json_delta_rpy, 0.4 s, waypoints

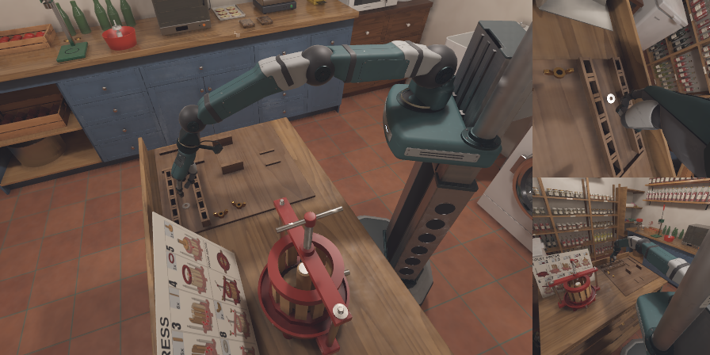R 740 270 86, 2 -41 -91, 54 77 -33, 0, tips 33 78 94, 29 110 122, 5 40 64. Base. Camera 330 877 774, 18 -68 -71, -98 -21 -5

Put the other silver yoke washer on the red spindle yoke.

{"arm": {"position": {"x": 1.1, "y": -0.5, "z": -1.8}, "rotation": {"roll": 0.1, "pitch": -0.3, "yaw": 0.0}, "thumb": {"thumb_x": 0.5, "thumb_y": 0.7, "thumb_z": 1.0}, "index": {"index_x": 0.0, "index_y": -0.1, "index_z": 0.0}, "middle": {"middle_x": 0.0, "middle_y": -0.3, "middle_z": 0.2}}, "base": {"forward": 0.0, "left": 0.1, "turn_left": 0.0}}
